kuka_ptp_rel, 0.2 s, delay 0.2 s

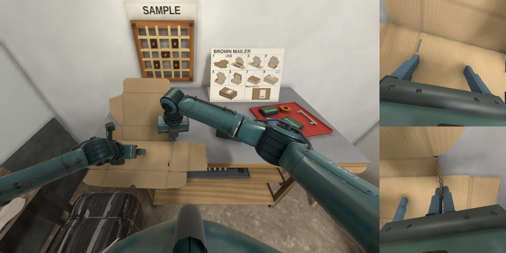R joints 69 0 -74 67 57 -86 54, 531 68 907, 19 9 -98, 17 -98 -6, 5. L joints 40 57 -62 117 27 -66 61, 493 243 868, 62 -1 -78, -2 -100 0, 100. Torso joints 415. Base. Head 0 42. Camera 111 -1 1350, 74 0 -67, 0 -100 0

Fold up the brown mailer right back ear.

R: PTP_REL {A1 -0.09, A2 0.02, A3 -0.10, A4 0.22, A5 -0.30, A6 0.18, A7 0.31}
R: GRIP(0.0)
